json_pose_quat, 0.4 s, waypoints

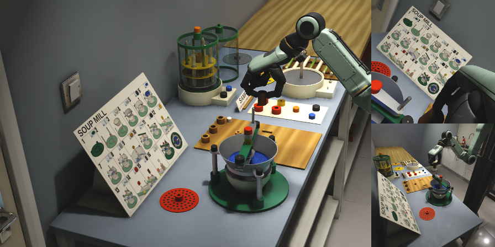R 553 15 257, 4 2 -100, 97 25 4, 11, tips 23 35 129, 24 75 131, 8 54 76, -14 52 68. Base. Camera -66 1457 1059, 46 -74 -49, -87 -50 -6
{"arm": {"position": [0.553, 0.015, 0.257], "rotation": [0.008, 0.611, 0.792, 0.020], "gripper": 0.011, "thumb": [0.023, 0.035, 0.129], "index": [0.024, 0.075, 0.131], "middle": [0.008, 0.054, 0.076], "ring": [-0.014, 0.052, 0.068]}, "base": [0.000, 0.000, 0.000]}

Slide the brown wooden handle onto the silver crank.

{"arm": {"position": [0.558, 0.066, 0.281], "rotation": [0.005, 0.610, 0.792, 0.024], "gripper": 0.000, "thumb": [0.023, 0.039, 0.127], "index": [0.025, 0.068, 0.128]}}
